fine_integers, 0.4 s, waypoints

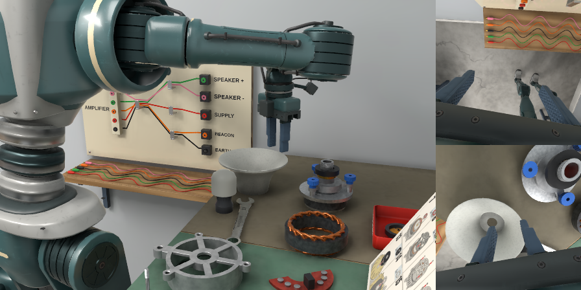R 441 -314 133, 0 -1 -100, -50 -86 0, 40. L 442 372 251, 0 0 -100, 0 -100 0, 110. Base. Camera -543 -737 481, 81 49 -31, 51 -86 -2
44134,-31427,13334,30281,-8168,46,3997,44239,37180,25123,-31411,-3,-3,11000,0,0,0

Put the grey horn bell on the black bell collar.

44066,-24736,10461,30298,-8180,60,3997,44241,37178,25089,-31417,-4,4,11000,-4,8,3
